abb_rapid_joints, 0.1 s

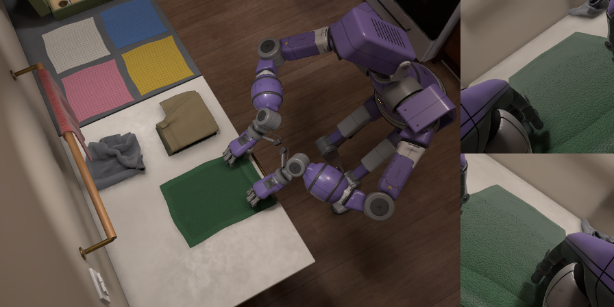R joints 91 34 -75 101 25 -72 70, 600 -74 830, 14 4 -99, 99 0 14, 41, tips 15 19 124, 21 75 125, 4 74 125, -12 75 121. L joints 90 35 -74 102 25 -72 70, 599 82 830, 14 -3 -99, -99 0 -14, 40, tips 15 -19 124, 21 -75 125, 4 -75 125, -13 -75 122. Torso joints 375. Base. Camera 960 571 2415, -20 -39 -90, -89 46 0
T_ROB_R: MoveAbsJ [90.8,34.0,-75.2,101.4,25.1,-71.8,70.1], vmax, fine, tool0;
T_ROB_R: g_MoveTo 40.5;
T_ROB_R: Set_thumb [15.1,19.0,124.0];
T_ROB_R: Set_index [21.0,74.6,125.4];
T_ROB_R: Set_middle [3.8,74.5,125.1];
T_ROB_R: Set_ring [-12.1,74.7,121.1];
T_ROB_L: MoveAbsJ [90.0,35.0,-74.1,102.1,25.0,-71.8,69.5], vmax, fine, tool0;
T_ROB_L: g_MoveTo 40.5;
T_ROB_L: Set_thumb [15.4,-19.3,124.1];
T_ROB_L: Set_index [21.2,-74.8,125.3];
T_ROB_L: Set_middle [4.0,-74.6,125.1];
T_ROB_L: Set_ring [-12.7,-75.3,121.9];
Set_torso [375.5];
Set_base [0.0,0.0,0.0];

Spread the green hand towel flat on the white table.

T_ROB_R: MoveAbsJ [90.9,34.1,-75.0,101.8,25.3,-72.1,70.1], vmax, fine, tool0;
T_ROB_R: Set_thumb [14.9,18.3,124.3];
T_ROB_R: Set_index [21.1,74.8,125.5];
T_ROB_R: Set_middle [3.8,74.8,125.4];
T_ROB_L: MoveAbsJ [90.2,35.0,-74.0,102.4,25.2,-72.2,69.5], vmax, fine, tool0;
T_ROB_L: g_MoveTo 40.3;
T_ROB_L: Set_thumb [15.3,-19.4,124.1];
T_ROB_L: Set_index [20.7,-75.3,125.1];
T_ROB_L: Set_middle [4.0,-74.9,125.2];
Set_base [0.2,0.0,0.0];
